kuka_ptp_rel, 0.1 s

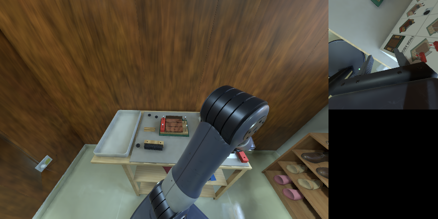R joints 108 27 105 38 42 40, 23 -419 972, 33 -31 -89, 3 -94 34, 62. Torso joints 527. Base. Camera -2 89 1566, 54 -58 -61, -73 -68 0

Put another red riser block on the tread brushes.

PTP_REL {A1 2.95, A2 1.57, A3 -2.40, A4 0.00, A5 1.89, A6 4.82}
